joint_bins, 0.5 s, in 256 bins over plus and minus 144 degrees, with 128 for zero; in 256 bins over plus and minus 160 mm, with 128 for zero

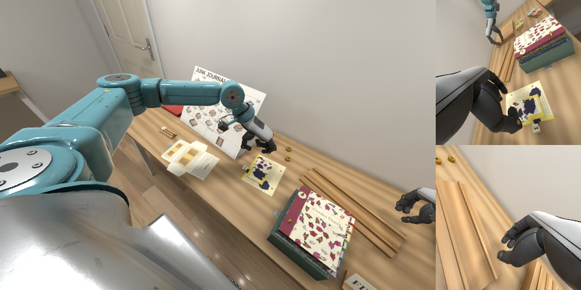R joints 97 47 -108 87 65 -39 41, 613 -252 89, 0 0 -100, 97 24 0, 16, tips 15 31 124, 21 62 126, 4 63 125. L joints 86 55 -85 103 96 -52 -23, 498 183 141, 0 0 -100, -41 91 0, 20, tips 16 -22 107, 17 -71 107, 6 -44 74. Torso joints 291. Base. Head 40 46. Camera 136 52 548, 53 45 -72, 64 -76 0

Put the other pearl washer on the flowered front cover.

128 128 128 128 128 128 128 43 128 128 128 128 128 128 128 128 128 125 143 128 125 130 133 126 54 128 128 128 128 128 128 128 128 128 128 128 128 128 128 128
